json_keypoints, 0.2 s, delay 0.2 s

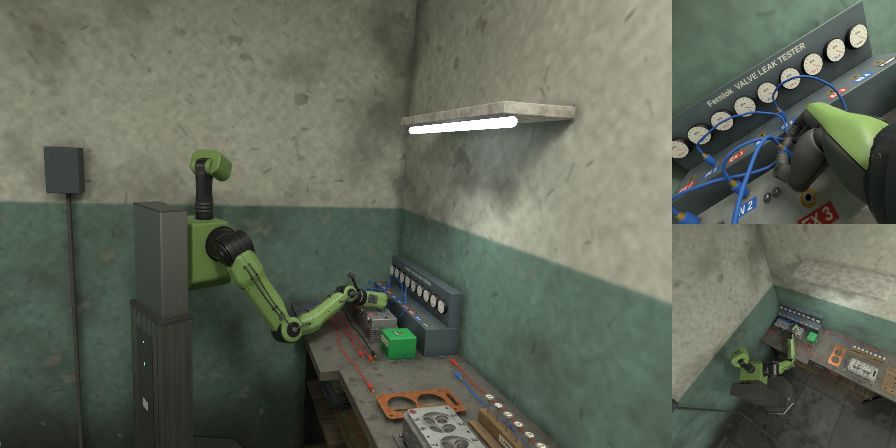R 701 -306 903, 81 39 -44, 45 -89 4, 2, tips 19 35 107, 19 57 110, 6 46 62, -10 44 55. Base. Camera -682 -1426 1513, 69 71 -16, 72 -69 5
{"arm": {"points": [603.7, -352.8, 955.7, 696.0, -296.6, 902.5, 705.7, -315.8, 903.4], "thumb": [19.2, 34.6, 106.9], "index": [18.6, 56.6, 109.8], "middle": [6.4, 45.7, 62.2], "ring": [-10.2, 43.8, 55.3]}, "base": [0.0, 0.0, 0.000]}

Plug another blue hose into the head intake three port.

{"arm": {"points": [603.8, -353.0, 961.1, 696.4, -297.3, 908.0, 705.6, -315.5, 908.8], "thumb": [21.6, 61.5, 87.8], "index": [24.9, 30.3, 87.5], "middle": [6.5, 45.6, 62.2]}}
